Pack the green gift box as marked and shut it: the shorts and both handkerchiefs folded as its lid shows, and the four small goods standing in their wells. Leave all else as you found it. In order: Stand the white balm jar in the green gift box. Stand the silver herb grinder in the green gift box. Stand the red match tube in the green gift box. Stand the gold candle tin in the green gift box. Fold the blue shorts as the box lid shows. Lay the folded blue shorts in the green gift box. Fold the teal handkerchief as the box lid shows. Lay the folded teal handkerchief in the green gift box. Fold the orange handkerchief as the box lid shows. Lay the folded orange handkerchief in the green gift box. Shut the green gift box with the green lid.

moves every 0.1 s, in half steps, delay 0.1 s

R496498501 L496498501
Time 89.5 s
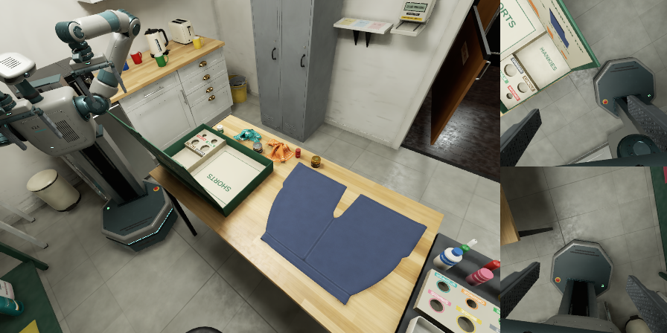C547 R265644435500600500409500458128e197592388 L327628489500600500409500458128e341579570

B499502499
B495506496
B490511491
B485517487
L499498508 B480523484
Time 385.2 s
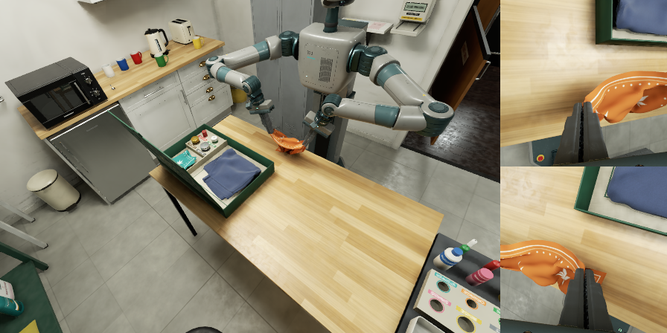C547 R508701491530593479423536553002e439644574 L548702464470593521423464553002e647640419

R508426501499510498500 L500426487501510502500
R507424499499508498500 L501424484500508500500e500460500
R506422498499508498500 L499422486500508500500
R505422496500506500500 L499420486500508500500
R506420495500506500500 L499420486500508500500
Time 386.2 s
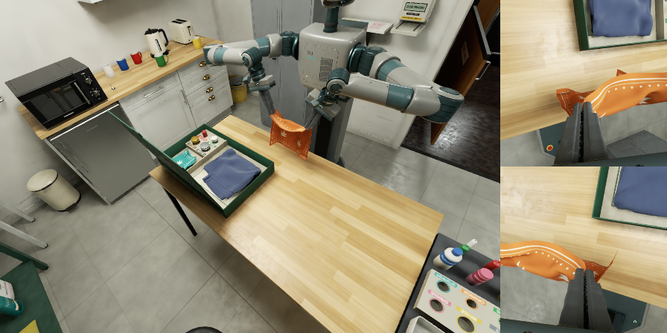C547 R511672490528593476430537561002e440627571 L547672457472593525430462561002e647627420

hold
R501498504500502500500
hold
hold
hold
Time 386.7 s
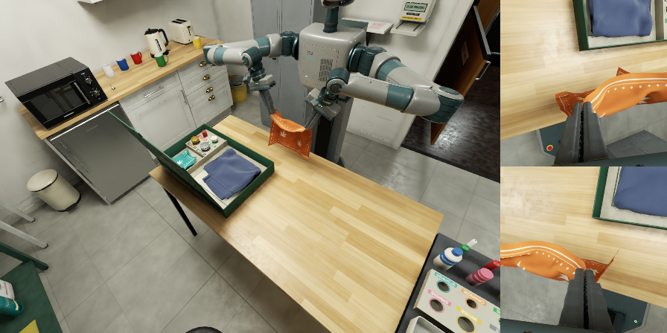C547 R511671490528593475430537561002e440626571 L547672457472593525430462561002e647627420

hold
hold
hold
hold
hold
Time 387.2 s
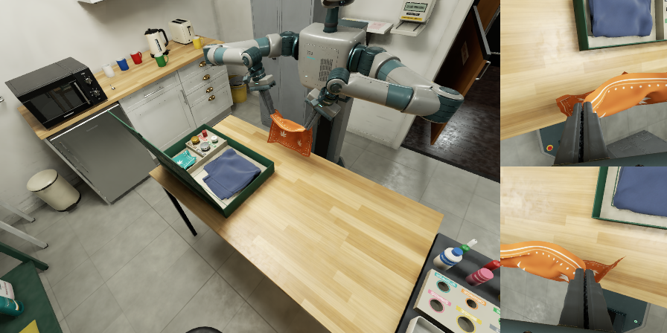C547 R511671490528593475430537562002e440626571 L547672457472593525430462561002e647627420

hold
hold
hold
hold
hold
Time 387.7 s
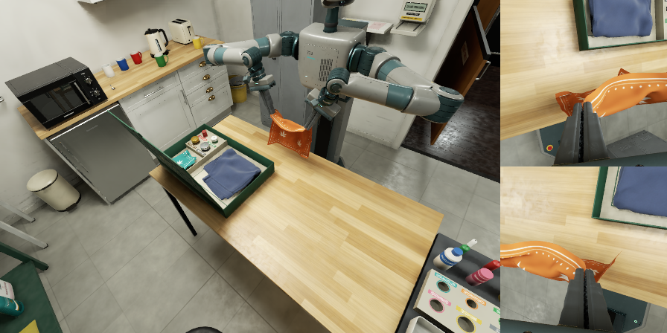C547 R511671490528593475430537562002e440626571 L547672457472593525430462561002e647627420

hold
hold
hold
hold
hold
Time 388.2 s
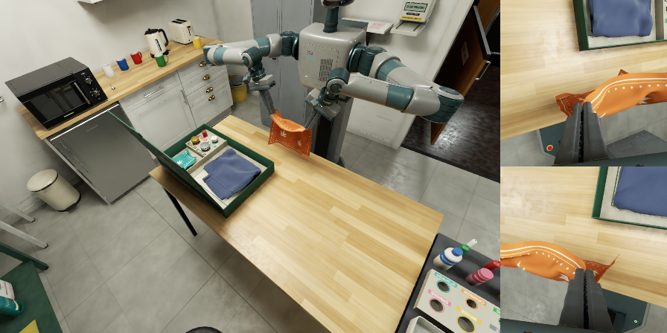C547 R511671490528593475430537562002e440626571 L547672457472593525430462561002e647627420

hold
hold
hold
hold
hold
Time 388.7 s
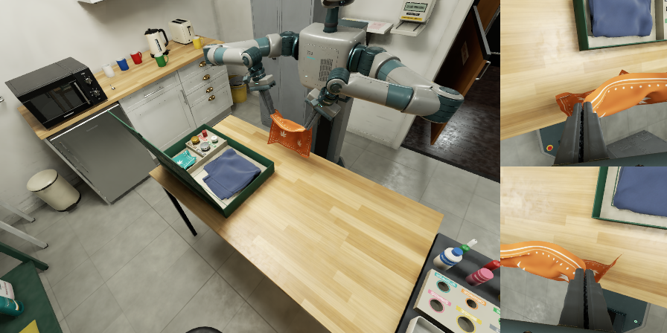C547 R511671490528593475430537562002e440626571 L547672457472593525430462561002e647627420

hold
hold
hold
R520498480e511492471 L523498477
R540498457 L545496453
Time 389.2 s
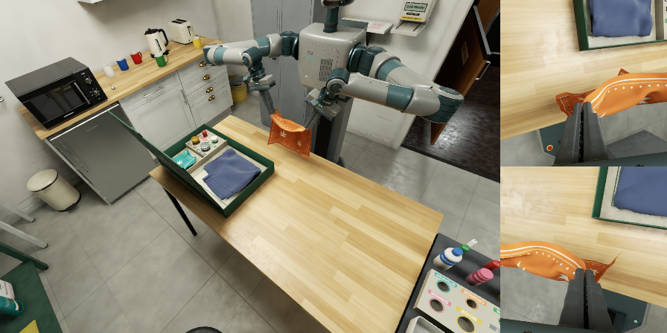C547 R511671489528593475431537561002e440626570 L548672457472593525430463561002e648627420

R556496442 L561496435
R559496436 L567498433
R558496438 L564498433e563506517
R555496440 L563496434e562504518
R556496442 L561494435e557500519
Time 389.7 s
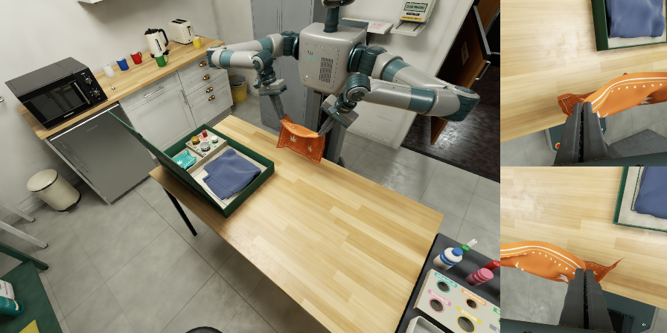C547 R523671476528593476430537562002e446624556 L561672442471592525431462561002e661629423

R550496441497500500500 L558496435e548508516
R526498432496500501500 L532498427497500500500e521504507
R496502422494500502500 L500502419496500501500
R474504417494500502500 L475504416494500502500
R464504414495500504500 L467504414492500503500
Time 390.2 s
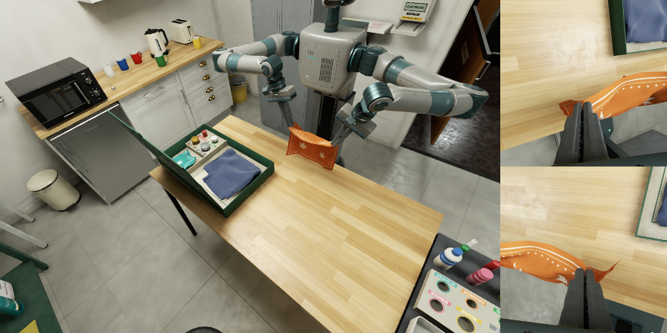C547 R529671460527593475430537561002e455623542 L568672425471592525431462561002e669630425

R467504414495500504500 L470504412494500505500
R468502416494500505500 L471502414494500505500
R461504424494502505500 L463504420
R452504431 L451504430494498502500
R441504437494502502500 L441504437494498502500
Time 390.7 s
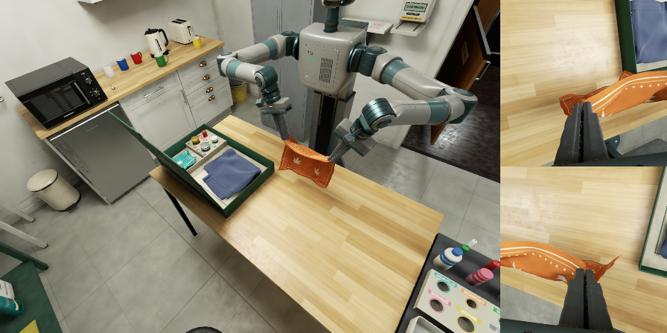C547 R520673439525593472429537560002e463625532 L560673404468592522432462563002e657631422

R438504439 L437502438e426494486
R439504438495500504500 L439502438495500504500
R444504437 L441502437495500504500
R444502437495500504500 L441504437495500504500
R444504437 L441504437
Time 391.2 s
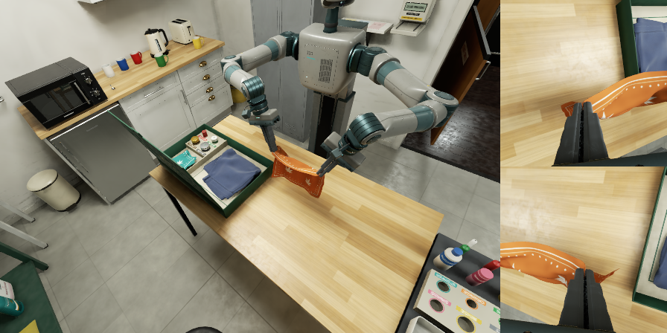C547 R507674425524593471428537559002e467627527 L547674390467592520433462563002e644630419

R441504437495502504500 L439504438494498502500
R442504441495502504500 L442504441494498502500
R453508453494500505500 L452508454495500504500
R466512466494500505500 L466514466494500505500
R476516476494500505500 L473516475
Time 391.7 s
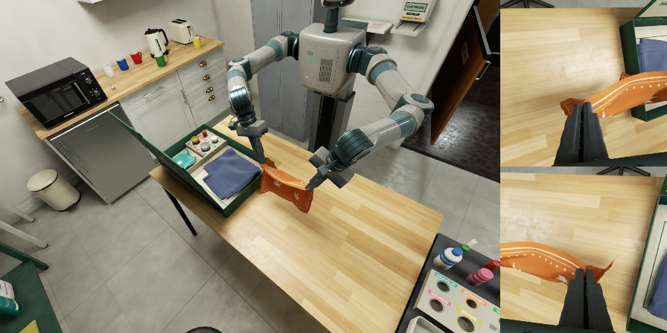C547 R495677411522592468427537558002e478627518 L535677376465592518433462564002e623630419

R480516480494502505500 L480516480494500505500
R491518492 L489516493494500505500
R502520506495500504500 L502518506
R511518517495500504500 L509518515495500504500
R516516521495500504500 L515518519495500504500
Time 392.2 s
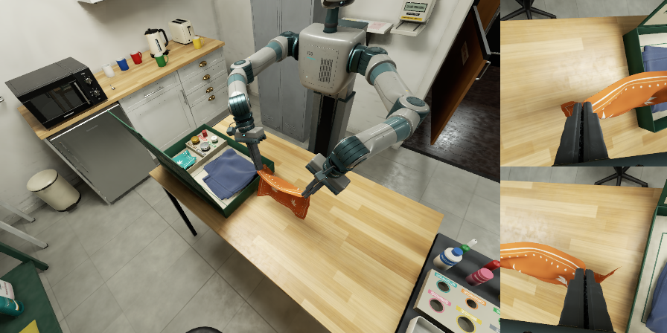C547 R493681409518592464426537557002e477630519 L533682374462592514434463566002e624633418

R514518522495500504500 L513518520495500504500
R516518521 L516518521496500505500
R520516525495500504500 L520514525496500505500
R524510532 L524510532
R528506536495498504500 L527504535497500502500e548504503
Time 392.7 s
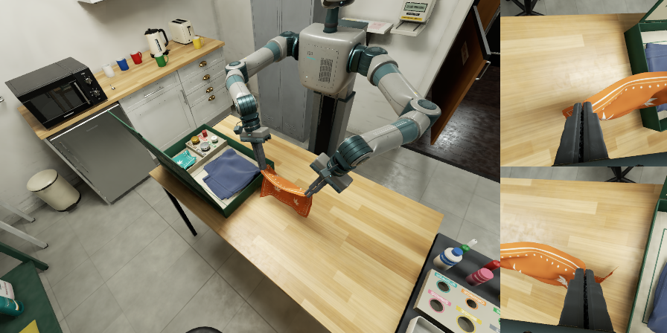C547 R496685413515591462426536556002e472632522 L536686378459591511435463567002e633636418

R529504538497498502500 L528504536495500504500
R528506536497498502500 L528506536
R530506535496500501500 L528506536496502505500
R527506535495500504500 L528506536
R528508536495500504500 L528506536496500505500
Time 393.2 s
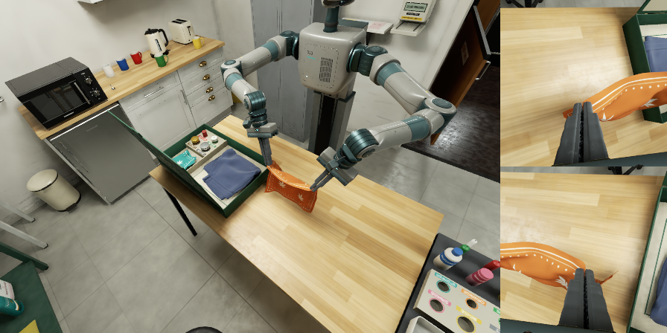C547 R503687420513590459424536555002e466633528 L543687385457590508436464568002e646637419

R528516536e485502517 L529514538497500502500
R531524537497500502500 L529524538497500502500
R531530537497500502500 L531532537497502502500
R531534537497500502500 L530534535
R529536538497498502500 L530534535497500502500
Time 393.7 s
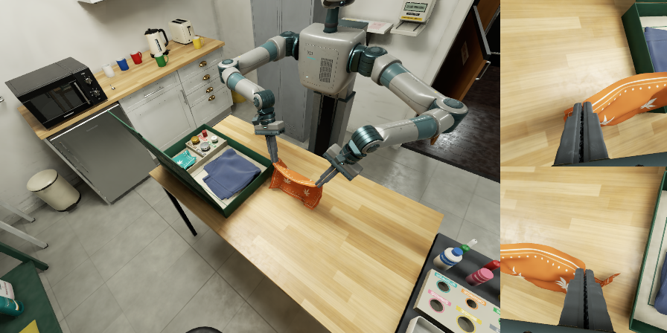C547 R510693429510589456424536554002e461634533 L550693394455589505438464569002e660640422

R528534536497498502500 L528534536495500504500
R528534536497500502500 L529532538e541506514
R529534538497500502500 L529534538498502504500
R531534537497500502500 L531532537498500504500
R531534537497500502500 L531534537497500502500
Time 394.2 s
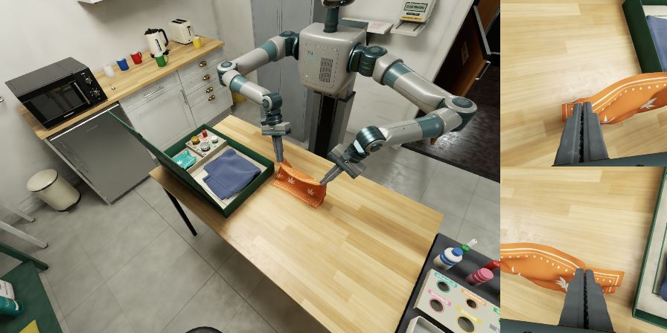C547 R516700436509588454423535553002e459637535 L556701400452588503438464570002e668642425

R531534537497500502500 L529534538495500504500
R529534538495500504500 L528532536
R529534538 L528534536497502502500
R530534535497498502500 L530532535497502502500
R530534535497498502500 L531534537495500504500
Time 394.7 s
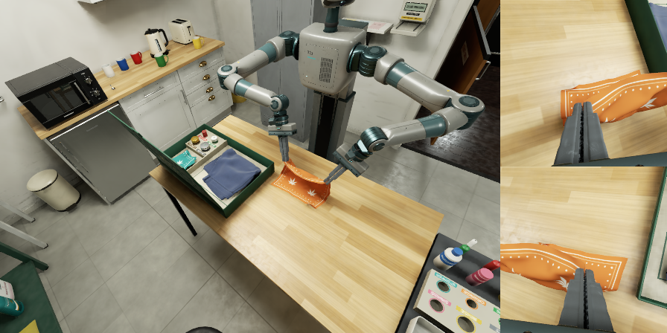C547 R523708443506587451422535552002e459642536 L563709408450587501439465571002e677644429

R529532534497500502500 L530532535
R520520525497500502500 L520522525
L508508514
hold
hold
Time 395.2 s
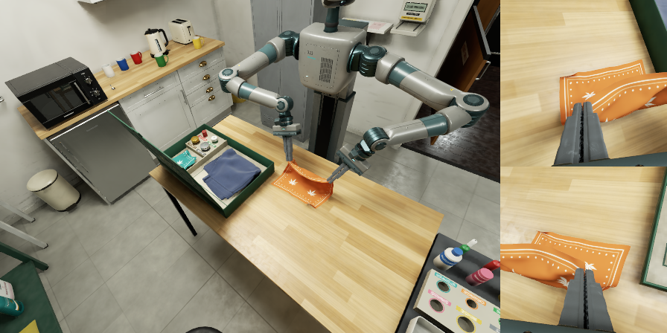C547 R527714448505586449421534551002e459647537 L567714413449586499440465572002e684645433

L500498503498500501500
hold
hold
L500496503
hold
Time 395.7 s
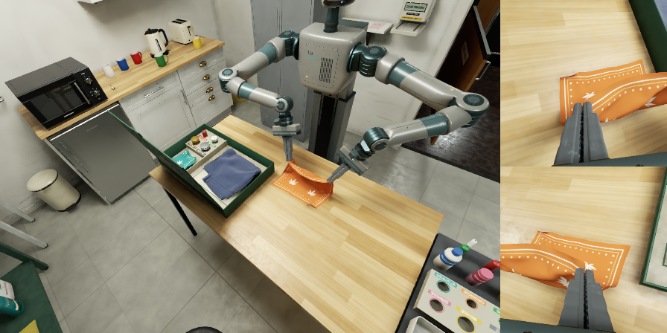C547 R527714448505586449421534551002e459647537 L567714413449586499440465572002e684645433

hold
L498496501
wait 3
R508502514498500501500 L508500514
R518506527497500502500 L518504527498500501500
R524508534 L524506534497500502500
R528506536497500502500 L527506538
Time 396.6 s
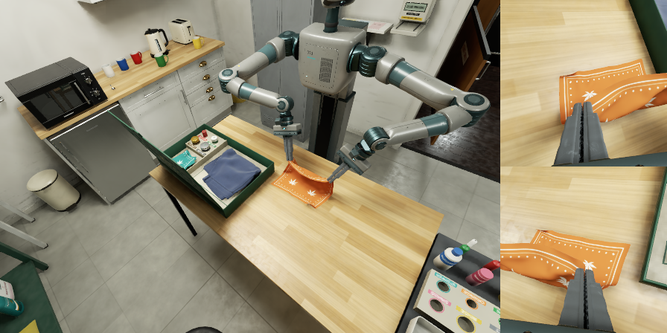C547 R529715451504586449421534550002e459648537 L569715415448586498440465572002e687645435

R527506535497500502500 L527506535497502502500
R526508533 L527508535
R524506534498500501500 L526506533498500501500
R525504536 L524502534
R524502534 L524500534
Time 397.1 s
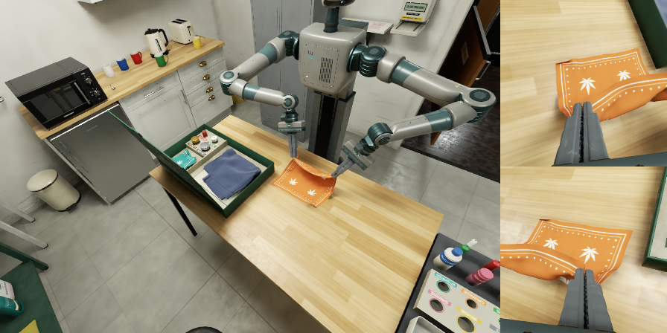C547 R535717457503585447420534550002e460651536 L574717422447585497441466573002e693644438

R526500533 L524500534
R526500533 L524500534
R523500530 L523500533
R516500523 L516500523
hold
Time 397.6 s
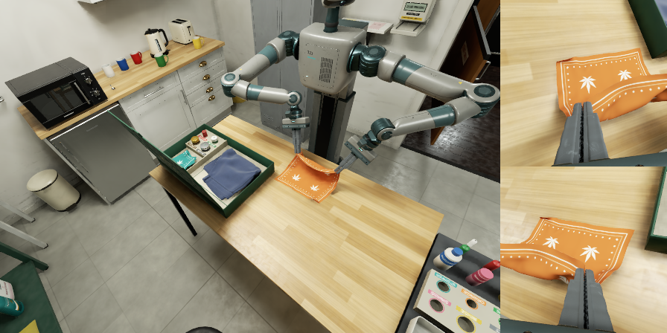C547 R540717464503585447420534550002e461653535 L580717429447585496440466573002e698642442

hold
hold
hold
hold
R493498498504502499500 L493496498502500499500
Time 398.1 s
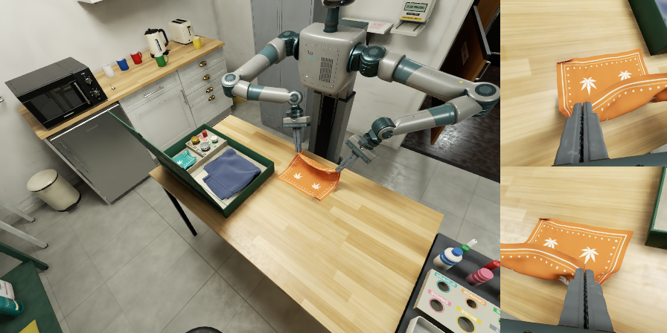C547 R541717465503585447420534550002e461653535 L581717430447585497440466572002e699642443

R487496493510502500500 L487496493505500496500
R480494487513504500500 L480494487508500494500
R476494486516504501500 L479496486508500491500
R474500482516504501500 L472500484508500491500
R470506480517504499500 L467506480508500491500e447510465
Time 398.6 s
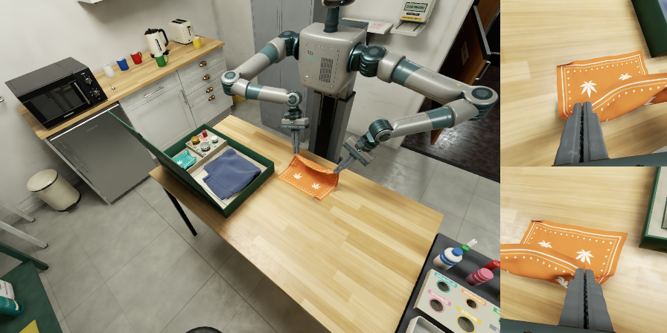C547 R537717462501590456422528555002e462649533 L577717427451587501439464570002e693644438

R466512479518504501500 L463512478508500491500e441508462
R464514477518504501500 L464514477508500491500e443508466
R468516479516504501500 L468516479508500491500e447514470
R472518484516502501500 L474516482509500493500
R476518488513502500500 L476518486508500494500
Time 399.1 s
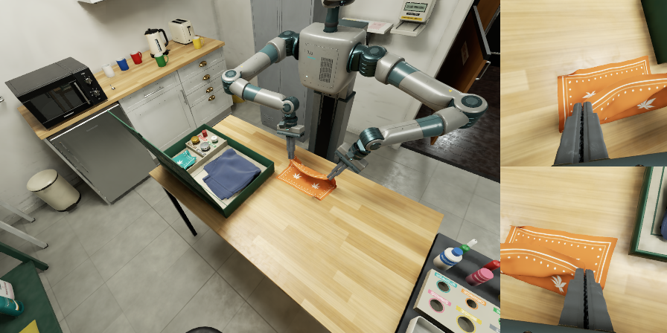C547 R529721457500595469423520561002e464647531 L569721421457590508436463568002e681646431

R476518488513502500500 L476518486507500492500
R477518487513502500500 L476518486507500492500
R477520487514502499500 L476518486507500492500
R479522489513502500500 L479522486507500492500
R481524492513502500500 L481524489505500494500
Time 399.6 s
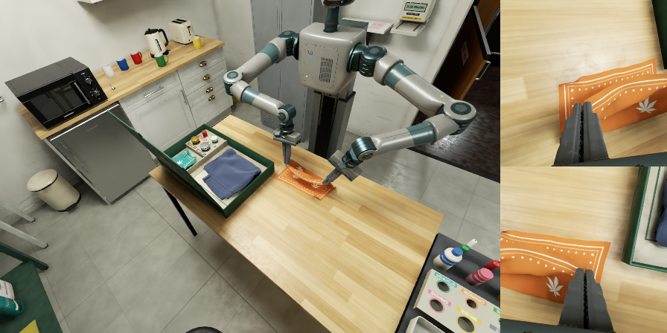C547 R525725454500598479424514563002e466648529 L564725418462591513434463566002e673649428

R484526492511502501500 L483526491505500494500
R484526492510502500500 L484526489505500494500
R484528492510500500500 L484526489504500492500
R484526492510500500500 L485526491504500492500
R490518497507500499500 L489518496
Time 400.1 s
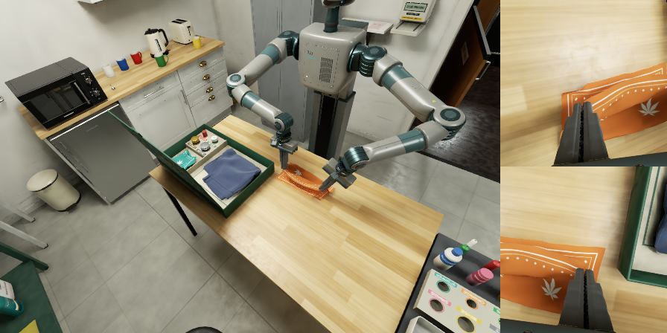C547 R521732451500599487425508565002e469650527 L561732415467593518432464564002e665652425

hold
hold
R500496503
hold
R498498501
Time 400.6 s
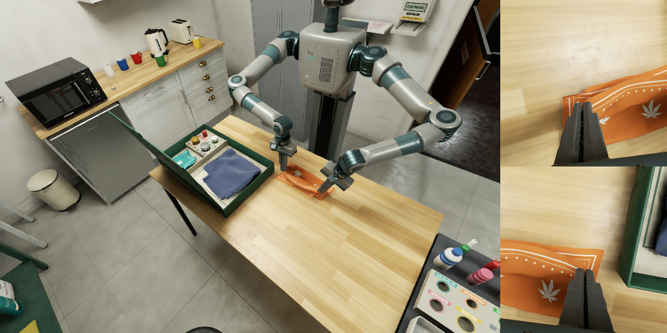C547 R520733451501599490425507565002e470652526 L560733414469593518432464564002e662653424

hold
hold
R497504500503500500500 L497504500502500499500
R492512496506500501500 L493510498502500496500
R489518493508500501500 L491516495502500493500
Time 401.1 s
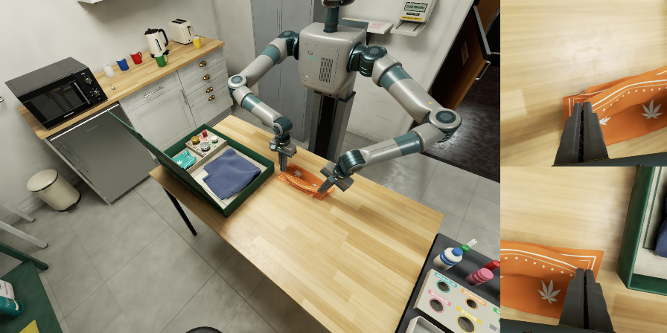C547 R520734450500600491425506565002e471652525 L559734414469593519431464563002e660654424

R488520491508500501500 L491518495501500492500
R488518491508500501500 L492518493
R489518493 L494518495501500494500
R491518495506500501500 L494518495499500493500
R494518495 L494518495
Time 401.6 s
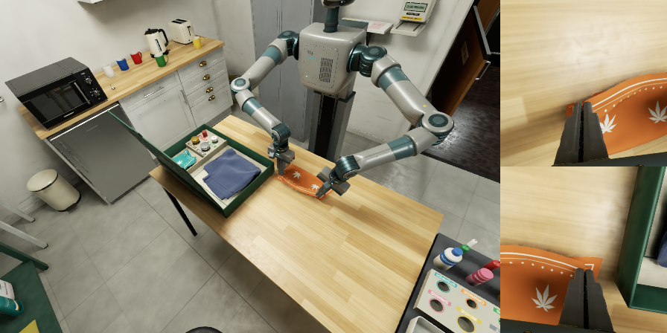C547 R517739448500600497425502566002e474654523 L558739412474594521430467563002e655655423

R494518495504500502500 L494518495498500494500
R493518498 L496518495498498494500
R497512500503500500500 L497512500
hold
L500498503
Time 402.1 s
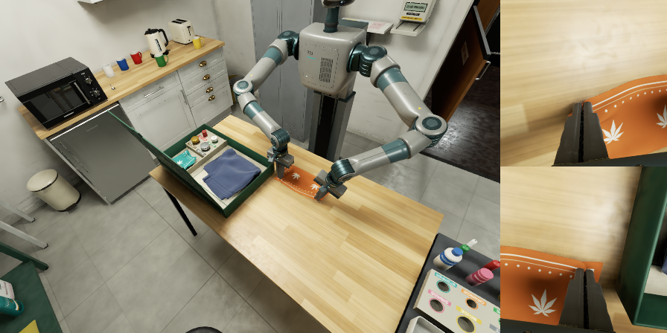C547 R516743447500600500425500566002e477656521 L556743411478595520428470563002e651657422

hold
R500498503
R500498503500500500510 L500498503499500498510
R498498504501500502506 L503498500496500495507
R495498506501500502511 L504500499494500492503
R493498508502500503500 L505500496491500492500
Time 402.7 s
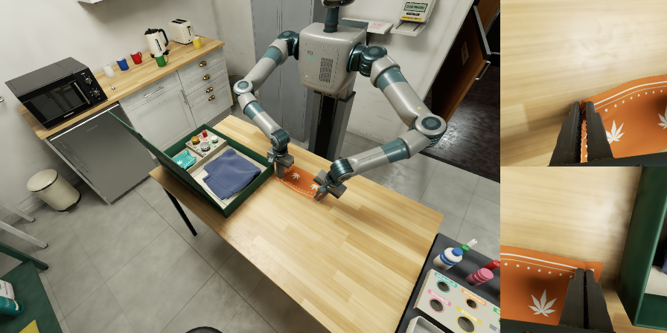C547 R516743447500600501425499566002e478656521 L557743411479596518428472563008e650657422

R493498508502500503514 L505500496491502492514e484490495
R495498509 L508500497491500492500
R495498509501500502500 L508498497493500491500
L504498499494500492500
R498498504
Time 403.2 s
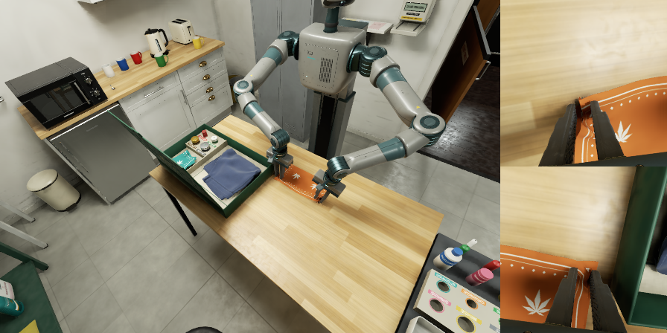C547 R514743448498600502425497566019e477656521 L558744409486598512426481565022e648655421

hold
hold
hold
hold
R500488503 L500488503
R500480503 L500480503
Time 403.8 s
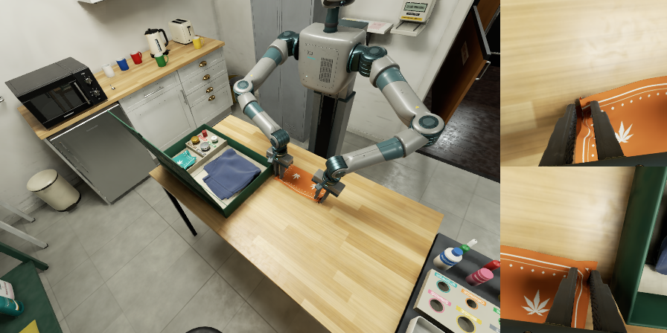C547 R514743448498600502425497566019e477656521 L558744409487598511426483565022e647655421

R500472503 L500472503
R500472503 L501472504
R500472503 L501472504
R502474503501502502505 L502472503501500502507
R514472502500502500500 L513466500506500508500
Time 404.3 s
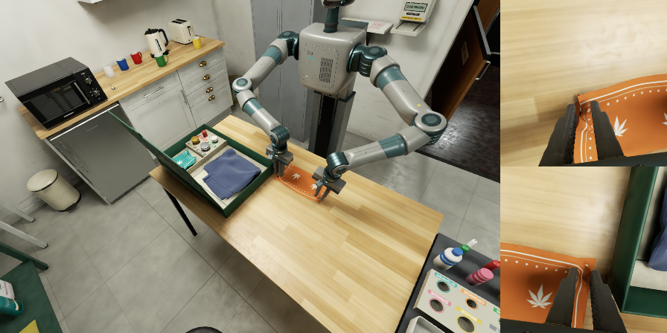C547 R514738448498600502425497566020e477653521 L558738409487598511426483565022e648653421

R526470498499500498505 L527462499513500513509
R535468496 L539458498515500516500
R540468497499500498505 L540456499516500518507
R539468498499500498500 L540456499516500521500
R537468499498500497506 L540456499517500519507
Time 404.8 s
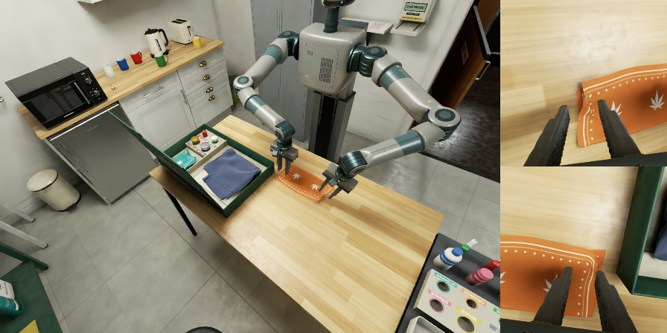C547 R522730447498600502425498566034e479649518 L566729408475594522429467562043e661650424

R536468497 L540456499516500518500
R538470496498500497505 L541456501516500518510
R541476491 L548460500515500516500
R543482484499500498505 L557464502515500516510
R545486480 L562466502514500515500
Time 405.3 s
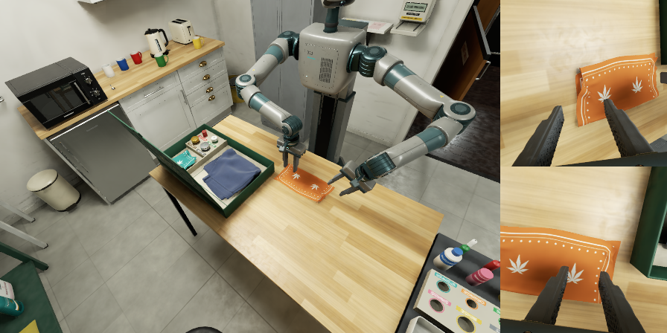C547 R529725445500600500425500566050e481647516 L575721408463587532434451558070e672649427

R543488480500500500505 L560468502512500516510
R536490485 L550472502510500513500
R527492489 L538480503507500509500
R521492491 L528482504506502505500e516508511
R517494492 L525484503506502505500e514522512
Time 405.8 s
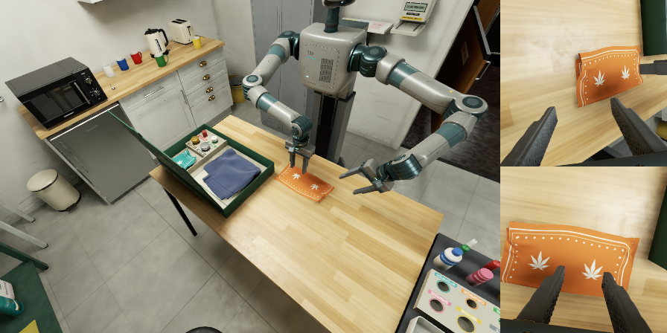C547 R538723441500600501425500566055e490646511 L587715408455580539440440553080e684647433

R519494493498500501505 L527484502506500505510e514540515
R522494493 L530486502506500505500e513552517
R521492491 L531484504505500506500e512558519
R519492493 L530484502505500506500e509558518
R518494494 L527484502505500506500e506554518
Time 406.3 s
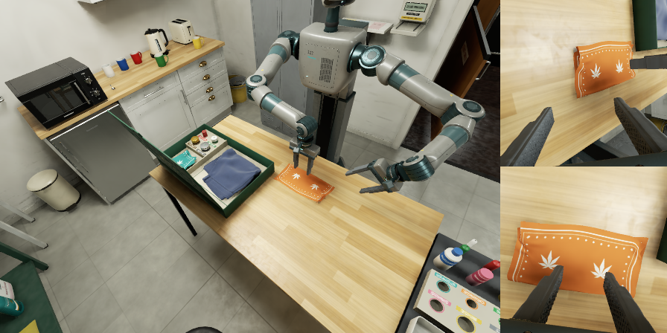C547 R542722438500600500425500566060e494645509 L593712408451576543443435551090e688654436

R512494496 L518488501e500538510
R504496499
L502496503
hold
hold
hold
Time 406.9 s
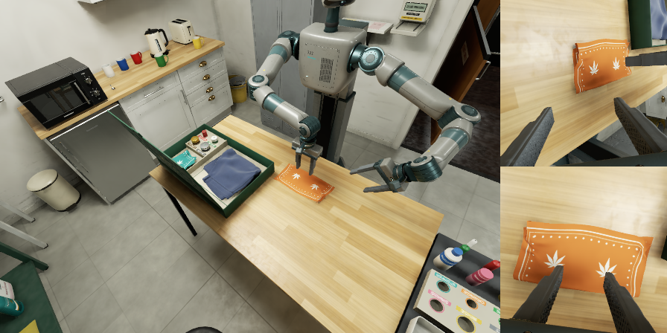C547 R544722437500600500425500566060e496645507 L596710408450574544444433549090e690661439

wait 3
R500518503 L501498504
R500538503500502500500
R501554502500504500500
R501556502500504500500
R500554500500504500500
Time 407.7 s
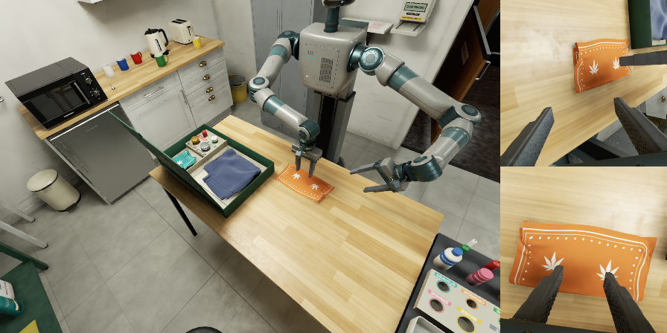C547 R544727437500600500426499567060e497648507 L596710408450574544444433549090e690661439

R498554501500504500497
R498554501499504498500
R500552503497504500500
R500538503
R501524502
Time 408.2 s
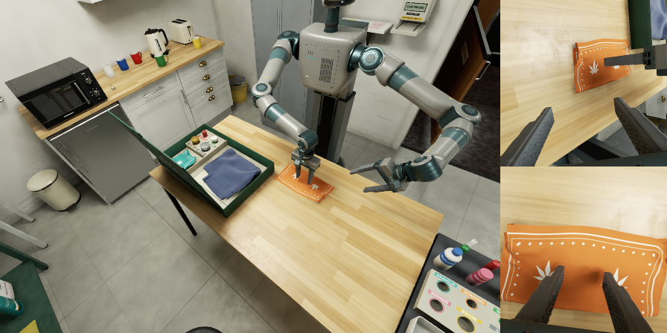C547 R544740437500600500428500569057e500656508 L596711408450574544444433549090e690661439

R500512503
R500508503
R500508503
R500508503
hold
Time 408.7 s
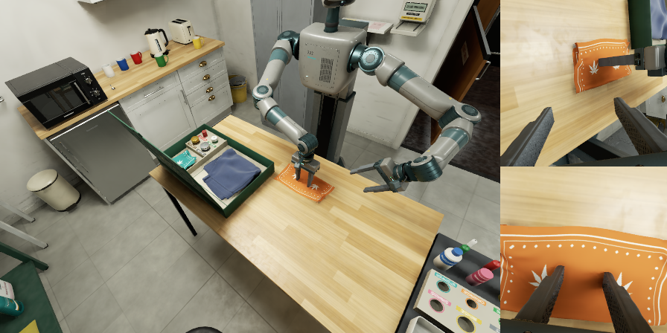C547 R544745437500600500428500570057e501659508 L596710408450574544444433549090e690661439

hold
R500500503
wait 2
R500500503500500500490
R500500503500500500490
R500500503500500500503
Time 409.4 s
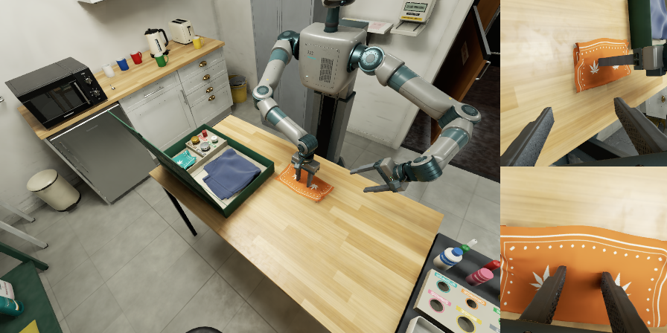C547 R544745437500600500428500570047e501659508 L596710408450574544444433549090e690661439

hold
R501500504500500500490
R501500504500500500490
hold
R500500503500500500504
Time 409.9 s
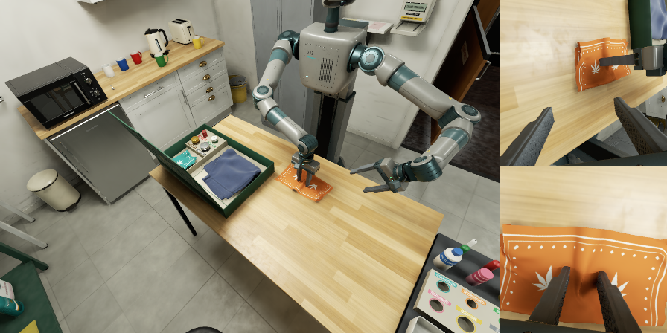C547 R544745437500600500428500570040e501659508 L596710408450574544444433549090e690661439

R500500503500500500495
R500500503500500500490
hold
hold
R500500503500500500493
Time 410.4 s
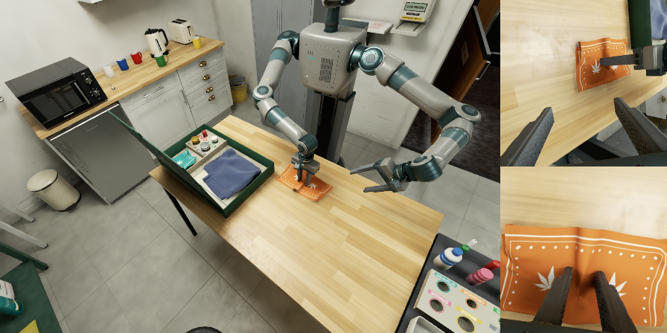C547 R544745436500600500428500570034e501659508 L596710408450574544444433549090e690661439

hold
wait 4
R501500504500500500493
hold
hold
R500500503
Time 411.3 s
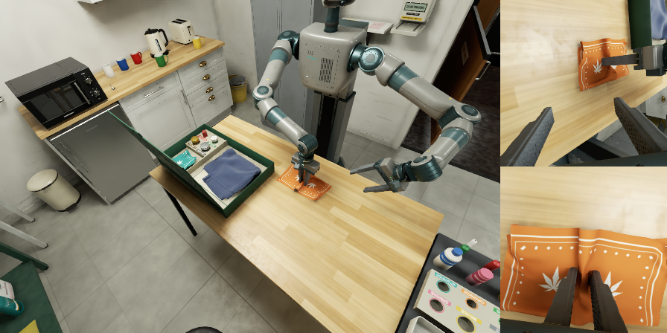C547 R544745437500600500428500570020e501659508 L596710408450574544444433549090e690661439

R500500503500500500492
hold
hold
hold
R500500503500500500495
hold
